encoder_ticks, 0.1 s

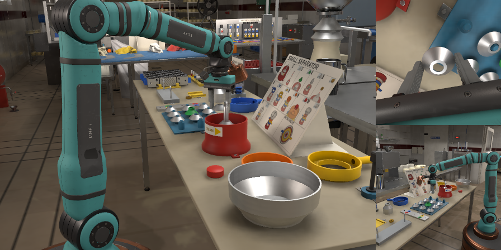R joints -9 0 107 0 72 -14, 639 95 81, 1 0 -100, -40 92 0, 57. Camera -234 -986 445, 53 79 -30, 83 -56 -3
1943,2046,3270,2049,2868,1888,57

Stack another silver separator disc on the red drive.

1984,2005,3266,2048,2914,1847,52
